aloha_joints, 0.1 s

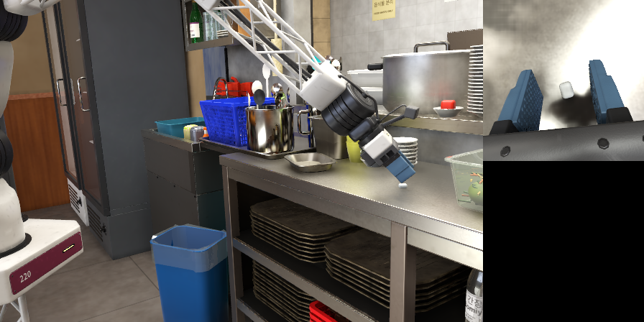R joints -14 17 41 77 -65 13 -102, 1008 210 841, 66 -4 -75, -7 -100 0, 48. Camera 897 -806 1085, -25 95 -21, 97 24 -6
[-0.247, 0.298, 0.711, 1.337, -1.133, 0.228, -1.780, 0.51]

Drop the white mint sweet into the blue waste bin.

[-0.248, 0.299, 0.740, 1.313, -1.158, 0.225, -1.753, 0.51]
